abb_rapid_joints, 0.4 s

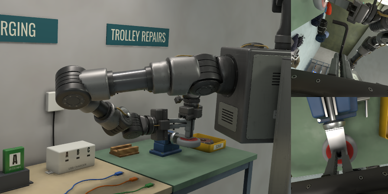R joints 99 -18 -107 69 -75 15 143, 494 106 961, 1 0 -100, 56 -83 0, 12. L joints 53 82 -99 133 10 32 149, 330 207 1046, 17 -98 0, 14 3 99, 6. Torso joints 766. Base. Camera -1016 755 1352, 95 -28 -15, -28 -96 6
T_ROB_R: MoveAbsJ [98.9,-18.0,-106.8,69.0,-74.7,14.5,143.5], vmax, fine, tool0;
T_ROB_R: g_MoveTo 12.3;
T_ROB_L: MoveAbsJ [53.5,81.9,-99.3,132.6,10.2,32.1,148.5], vmax, fine, tool0;
T_ROB_L: g_MoveTo 5.7;
Set_torso [765.6];
Set_base [0.0,0.0,0.0];

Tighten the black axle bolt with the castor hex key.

T_ROB_R: MoveAbsJ [98.9,-18.0,-106.7,69.1,-74.7,14.5,143.6], vmax, fine, tool0;
T_ROB_R: g_MoveTo 40.3;
T_ROB_L: g_MoveTo 0.4;
Set_base [-0.1,0.0,0.0];
